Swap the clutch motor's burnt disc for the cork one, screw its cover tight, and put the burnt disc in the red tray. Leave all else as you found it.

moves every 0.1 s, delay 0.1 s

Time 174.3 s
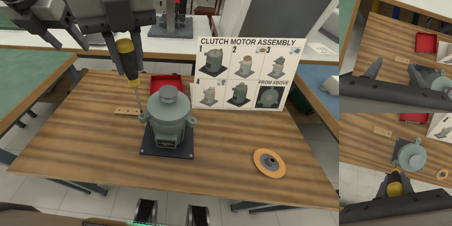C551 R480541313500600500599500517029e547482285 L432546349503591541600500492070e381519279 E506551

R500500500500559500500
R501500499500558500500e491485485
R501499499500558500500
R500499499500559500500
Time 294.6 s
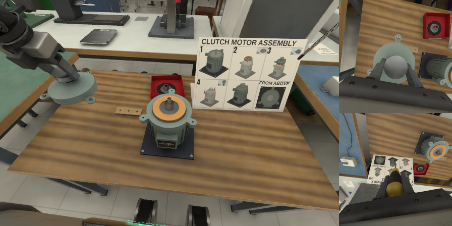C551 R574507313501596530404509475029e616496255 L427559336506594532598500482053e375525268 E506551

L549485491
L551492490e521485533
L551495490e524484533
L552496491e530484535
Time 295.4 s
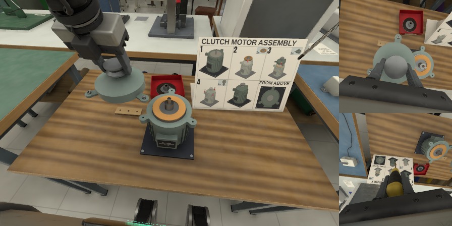C551 R574507313501596530404509475029e616496255 L470551327506594533598500482053e397512296 E506551

L551496492
L550499493
L545504493
L530515495
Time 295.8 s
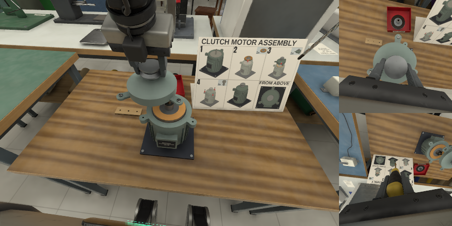C551 R574507313501596530404509475029e616496255 L492550324506594533598500482053e417506307 E506551

L515524498
L504528499
L500525499
L499514499
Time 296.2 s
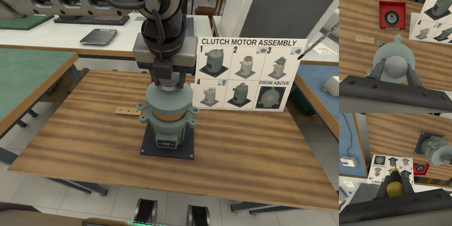C551 R574507313501596530404509475029e616496255 L500560323506594533598500482053e425510310 E506551

hold
hold
L500501499500499500500
L500503499
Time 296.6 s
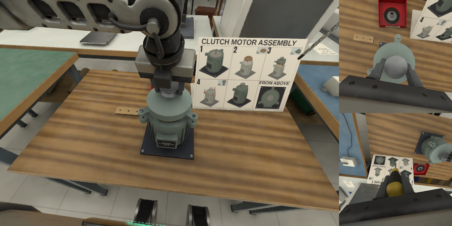C551 R574507313501596530404509475029e616496255 L500564322506594533598500482053e425512311 E506551

L500505499500499500500
L500506499
L500507499
L500507500
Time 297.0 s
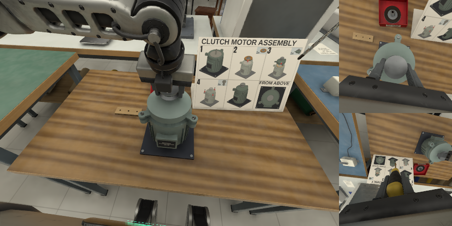C551 R574507313501596530404509475029e616496255 L500567322506594533599500483053e425513311 E506551

L500506500
L500504500
L500502499
hold
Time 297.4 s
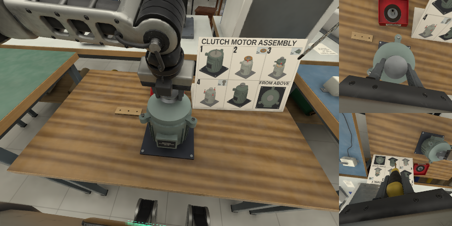C551 R574507313501596530404509475029e616496255 L500569322506594533599500483053e425515312 E506551

hold
L500503500500500500523
hold
hold
hold
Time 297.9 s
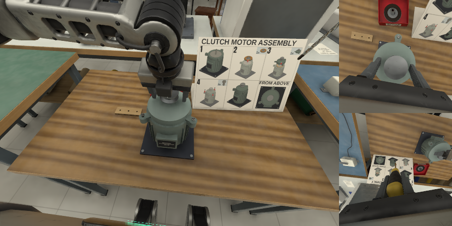C551 R574507313501596530404509475029e616496255 L500570322506594533599500483076e426515312 E506551

L499492497
L498478492
L492469492500500500480
L482468497501499500500e482481489
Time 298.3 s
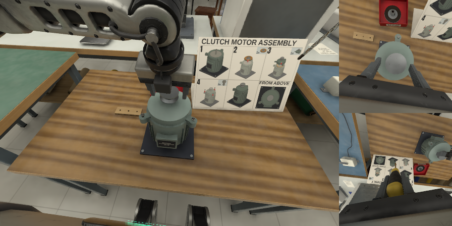C551 R574507313501596530404509475029e616496255 L500564320506594533599500483076e425513311 E506551

R495500500499500500500 L470474506e469487485
R486500499498501500500 L460484514501499500500e461500483
R477502498497501500500 L454491520501498500500e459508481
R471505497496500500500e488487508 L453493522501498500500e459509478
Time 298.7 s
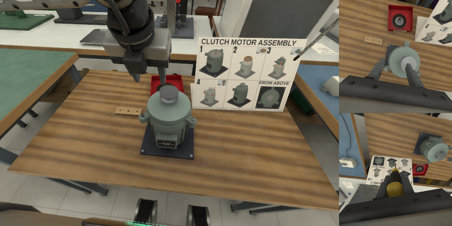C551 R570508313501596528403508475029e615495256 L486554324505594534599500485056e413509306 E506551

R468508497495500501500e486485508 L454493521502498500500e462508476
R465510497495501501500e484487511 L454493521
R463513497494501500500e482490516 L454493521502498500500
R461515497494501500500e480491519 L454492522502498500500
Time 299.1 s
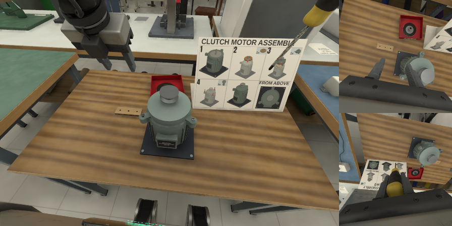C551 R556511311501598520403506476029e609489261 L466551334505593536599500487056e396512296 E506551

R460516497494501501500e479492519 L454492521502498500500
R460518496494501501500 L454493521
R460520497494500500500 L455493520502498500500
R461522497494500500500 L459494519
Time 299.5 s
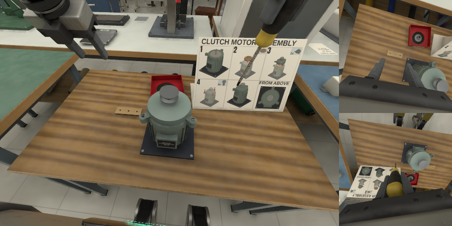C551 R536520310501599510403503477029e597486272 L443548344505592539599499490056e384517283 E506551

R464522497495501501500 L467495515
R467521497495501501500e478499516 L477496511501499501500
R471520498495501501500e479500514 L487497506
R475519498496501500500e482502513
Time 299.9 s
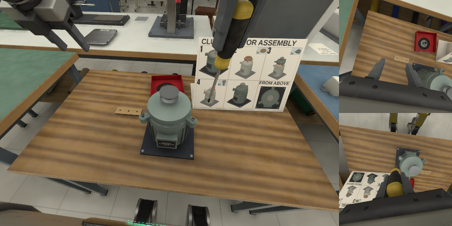C551 R523529309500600503403501477029e589486278 L433546349504591540600500491056e382519280 E506551

R483515498e487503509
R492507499e495501504
R498501500500500501500e499500501
hold
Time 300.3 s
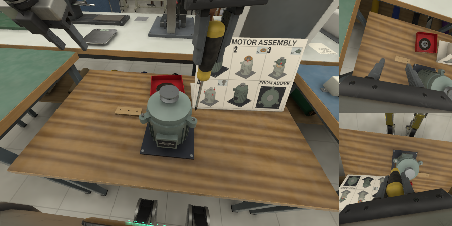C551 R517534309500600500402500478029e584487282 L433546349503591540600500491056e381519280 E506551

hold
R500506500500498500500
R500513500500497500500
R500516501500496500500
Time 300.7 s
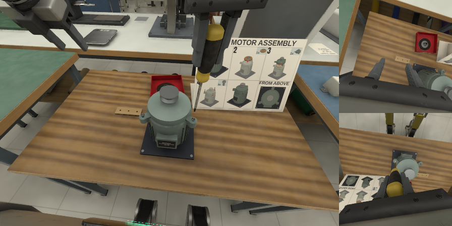C551 R517536309500600500403500476029e584487282 L433546349503591540600500491056e381519280 E506551

R499515501500496500500
R499513500
R500510500
R500508500
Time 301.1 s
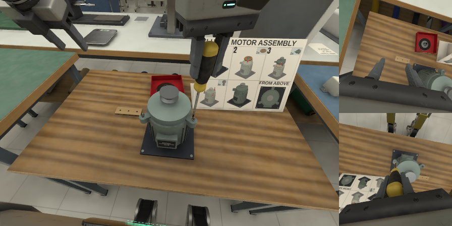C551 R517542309500600500404500473029e585490284 L433546349503591540600500491056e381519280 E506551

R500506500
R500506500
hold
hold
R500495500
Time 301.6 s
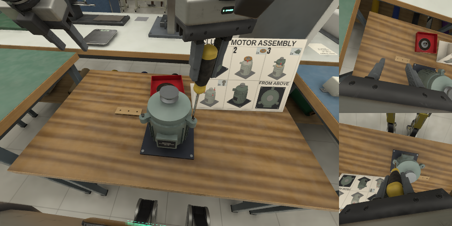C551 R517543309500600501404500473029e585491284 L433546349503591541600500491056e381519280 E506551

R500484500
R500476500e496489494
R500477499
R500487500
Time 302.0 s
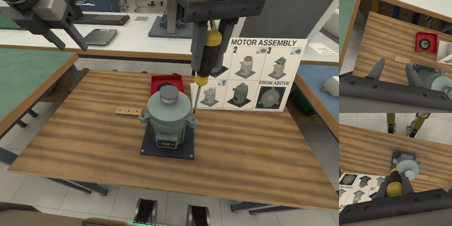C551 R517536309500600500404500473029e584488283 L433546349503591540600500491056e381519280 E506551

hold
hold
hold
R500506500
R501513500
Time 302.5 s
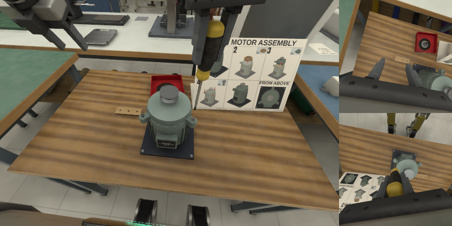C551 R517534309500600500404500473029e584487282 L433546349503591540600500491056e381519280 E506551

R501516500500501500500
R501515499
R501513500500501500500
R500510500
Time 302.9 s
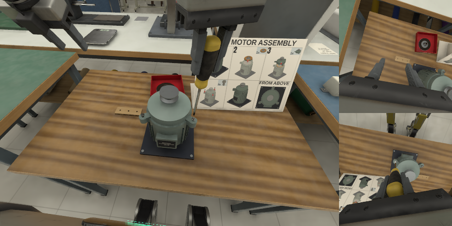C551 R517540309500600500404500474029e585490284 L433546349503591540600500491056e381519280 E506551

R500508500
R500506500
R500504500
hold
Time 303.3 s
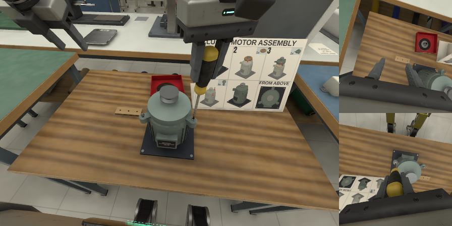C551 R517543309500600500403500474029e585491284 L433546349503591540600500491056e381519280 E506551

hold
R500503501500523500500e498492495
R500503501500546500500
R500503501500555500500
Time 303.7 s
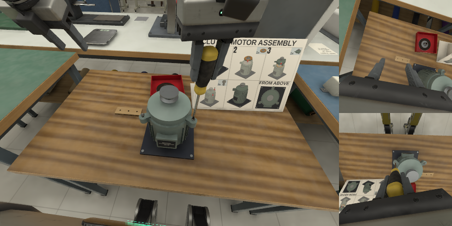C551 R517543309500600500400500506029e585488283 L433546349503591540600500491056e381519280 E506551

R501503500500555500500e496485490
R501503500500556500500
R500503500500556500500
R500503500500556499500e492483489
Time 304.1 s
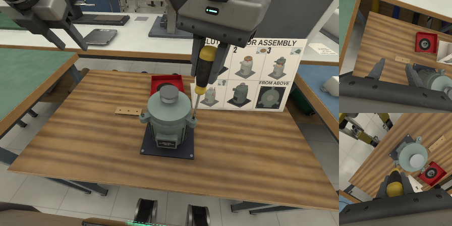C551 R518543309500600500429500570029e583483279 L433546349503591540600500491056e381519280 E506551

R500503500500556500500
R500503500500556500500e491483487
R500503500500556500500
R500503499500556500500
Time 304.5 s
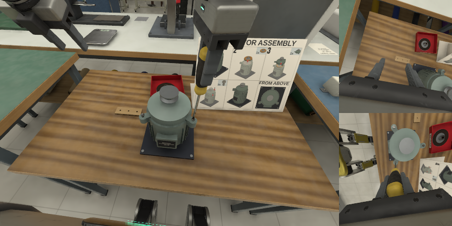C551 R518543309500600500503500600029e580477275 L433546349503591541600500491056e381519280 E506551

R500503499500556499500e485483485
R499503500500556499500
R499503500500556499500e488490490
R500503500500556500500e496497497
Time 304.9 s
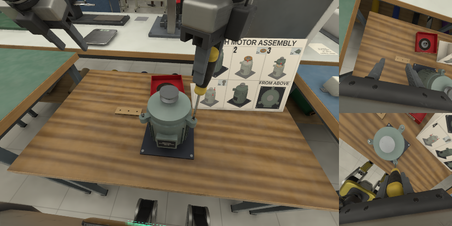C551 R517543309500600500575500566029e575470269 L433546349503591540600500491056e381519280 E506551

R500503500500556500500e500499500
R500503500500556500500e501500501
R499503500500555500500e499500500
R500503500500555500500e497499499
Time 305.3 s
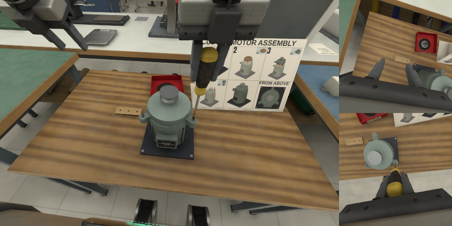C551 R517543309500600500598500480029e573469268 L433546349503591541600500491056e381519280 E506551

R499503500500556500500e498499499
R499503500500556500500e500501501
R500502501500552500500e499500501
R500497501500533500500e502501501
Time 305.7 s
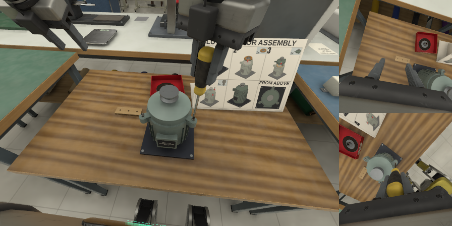C551 R517543309500600500554500416029e573468267 L433546349503591540600500491056e381519280 E506551

R500493500500509500500
R500493500500479500500
R500497500500454500500
R501500500500443500500
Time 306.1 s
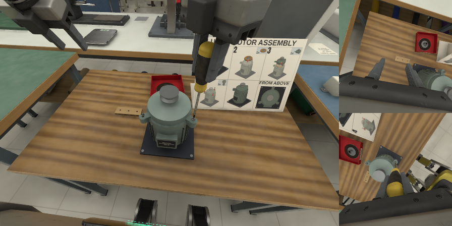C551 R517541309500600500572500431029e576471270 L433546349503591540600500491056e381519280 E506551

R501500500500442500500
R500500499500442500500
R500500500500442500500
R500500500500442500500e508516512
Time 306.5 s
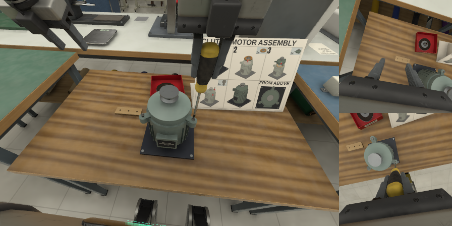C551 R517541308500600500600500500029e581477275 L433546349503591540600500491056e381519280 E506551

R500500500500442500500
R500500500499441500500
R501500501499441500500e505516511
R501500501500442500500
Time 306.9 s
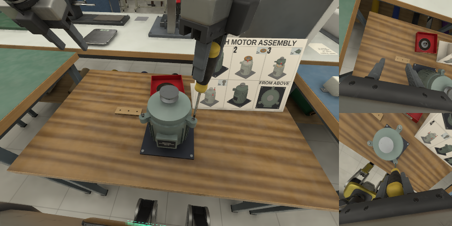C551 R518541309500600500565500576029e584485280 L433546349503591540600500491056e381519280 E506551

R500500500500442500500e503510506
R500500500500441500500
R500500500500441500500e502512507
R500500500500441500500
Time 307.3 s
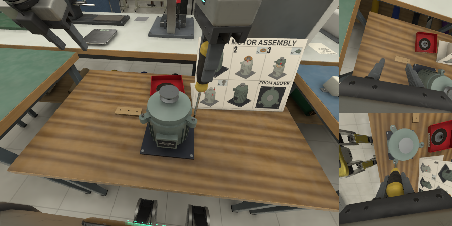C551 R518541309500600500473500596029e585492285 L433546349503591540600500491056e381519280 E506551

R499500500500442500500
R499500501499442500500e500514508
R500500501499441500500
R500500500500441500500
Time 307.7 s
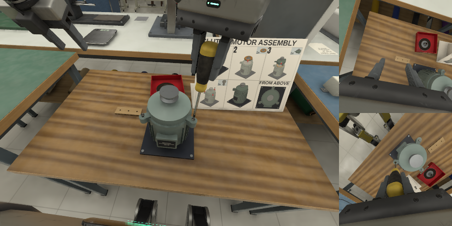C551 R517541309500600500414500551029e586496287 L433546349503591540600500491056e381519280 E506551

R499500499500441500500e499511506
R499500500500441500500
R499501500500446500500e500503502
R500505500500466500500e501498499
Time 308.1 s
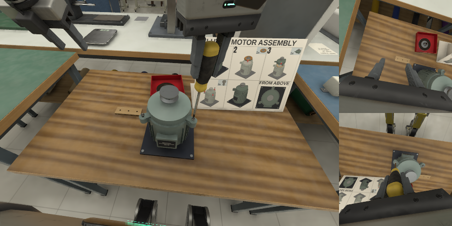C551 R517542309500600500409500459029e585502290 L433546349503591540600500491056e381519279 E506551

R500508499500487500500e502500499
R500507500e501502500
hold
hold
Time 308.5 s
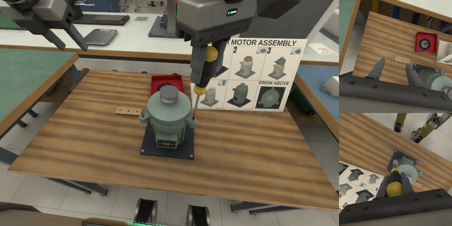C551 R517543309500600500414500448029e586502290 L433546349503591540600500491056e381519280 E506551

R500503500500524500500
R500503500500548500500
R501503500500558500500e501487493
R501503501500559500500
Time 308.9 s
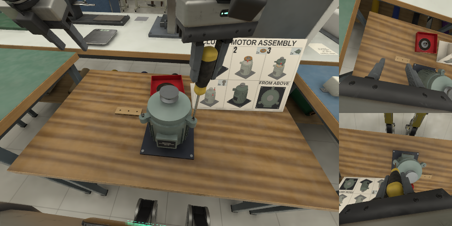C551 R517543309500600500401500490029e586500289 L433546349503591540600500491056e381519280 E506551

R501503500500559500500
R501503500500559500500e499486492
R500503500500559500500
R500503500500559500500
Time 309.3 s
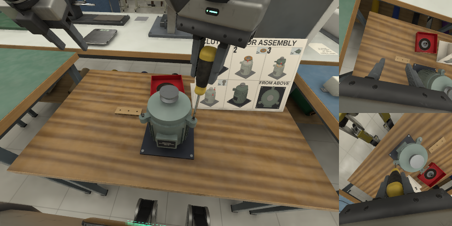C551 R518543309500600500435500576029e586492285 L433546349503591540600500491056e381519280 E506551

R500503500500559500500e497485492
R500503500500559500500
R500503500500559500500
R500503500500559500500e495484489
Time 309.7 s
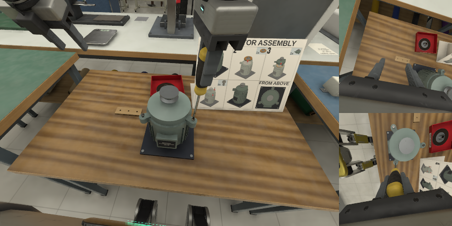C551 R518544309500600500504500600029e585488282 L433546349503591541600500491056e381519280 E506551

R500503500500559500500
R500503500500559499500
R500503500500558499500e491482488
R500503500500559500500
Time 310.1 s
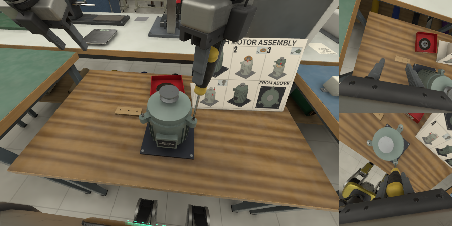C551 R517543309500600500584500554029e582479277 L433546349503591540600500491056e381519280 E506551

R500503500500559500500
R499503500500559499500e487482486
R499503500500559499500
R499503500500559500500
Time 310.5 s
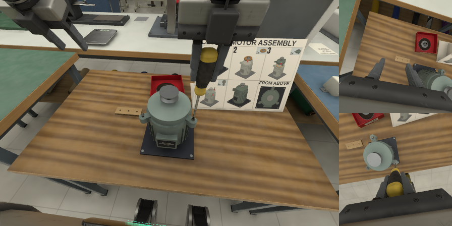C551 R517544309500600500596500471029e576472271 L433546349503591540600500491056e381519280 E506551

R500503500500559500500e488489489
R500502500500555500500e493494494
R500497500500535500500e499499499
R500493500500509500500
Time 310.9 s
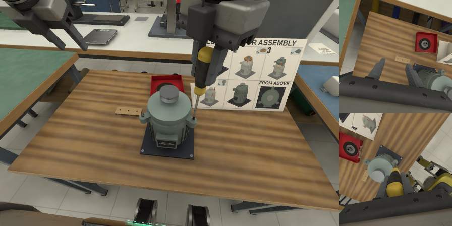C551 R517543309500600500555500417029e573469268 L433546349503591540600500491056e382519280 E506551

R500493500500479500500
R500497500500455500500
R500500500500444500500
R501500500500442500500
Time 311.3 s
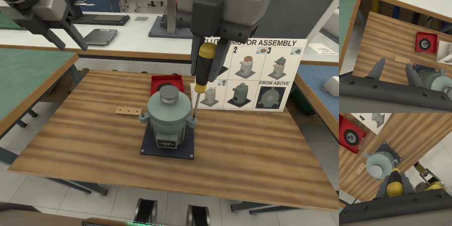C551 R517542308500600500589500455029e578474272 L433546349503591540600500491056e381519279 E506551

R501500500500441500500
R500500500500441500500
R500500500500442500500e508516512
R500500500500442500500
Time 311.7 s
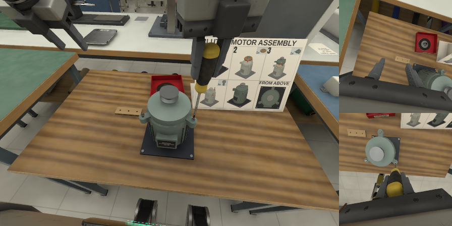C551 R517542308500600500596500529029e582480277 L433546349503591540600500491056e381519280 E506551

R500500500499441500500
R501500501499441500500e505516510
R501500501500442500500
R500500500500442500500e502510506
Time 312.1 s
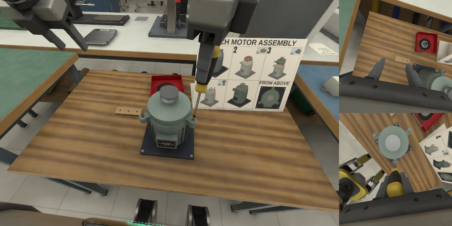C551 R518541309500600500529500596029e585488283 L433546349503591540600500491056e381519280 E506551

R500500500500441500500
R499500500500441500500e502512507
R500500500500441500500
R500500500500441500500
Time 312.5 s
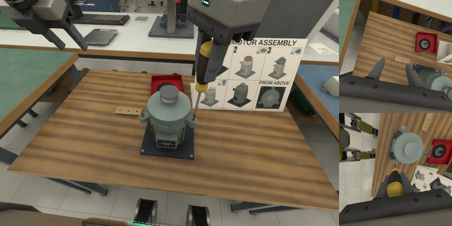C551 R518541309500600500455500589029e585492285 L433546349503591540600500491056e381519280 E506551

R500500501499442500500e500514508
R499500501499442500500
R499500500500441500500
R499500500500441500500e499511506
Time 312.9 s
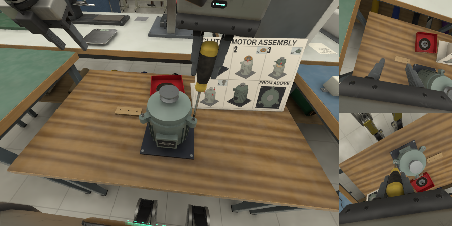C551 R517541309500600500403500523029e586498288 L433546349503591540600500491056e381519280 E506551

R500500500500441500500
R500501500500446500500e498507504
R500506499500466500500e501501500
R499508499500487500500e502497498
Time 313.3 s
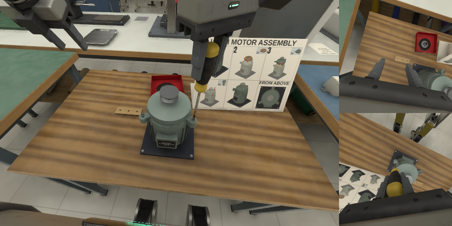C551 R517543309500600500418500443029e585503291 L433546349503591540600500491056e381519280 E506551

R500506500e500498499
hold
hold
R500503500500525500500
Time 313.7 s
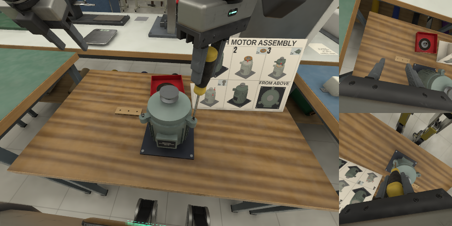C551 R517543309500600500419500441029e586502290 L433546349503591540600500491056e381519280 E506551

R500503500500549500500
R501503500500558500500e501487493
R501503501500559500500
R501503500500560500500
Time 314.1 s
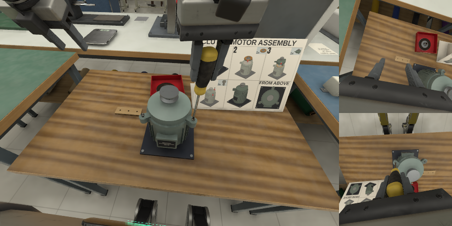C551 R517543309500600500401500514029e586497288 L433546349503591540600500491056e381519280 E506551

R500503500500560500500e499485492
R500503500500560500500
R500503500500560500500
R501503500500560500500e498485491
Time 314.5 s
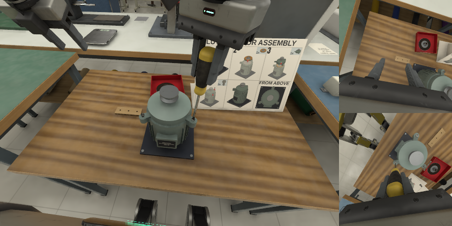C551 R517543309500600500448500585029e585491285 L433546349503591540600500491056e381519280 E506551

R500503500500560500500
R500503500500560500500
R500503500500560499500e495484490
R500503500500560500500
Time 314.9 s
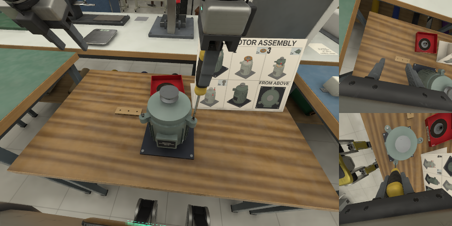C551 R517544309500600500532500595029e584485280 L433546349503591540600500491056e381519280 E506551

R500503500500560500500e493482488
R500503500500560500500
R499503500500560499500
R499503500500560499500e488483486
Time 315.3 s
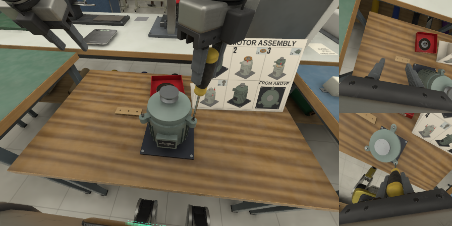C551 R517544309500600500593500536029e580478275 L433546349503591540600500491056e381519280 E506551

R500503500500560500500
R500503500500560500500
R500503500500559500500e483482484
R499503500500559500500e486486488
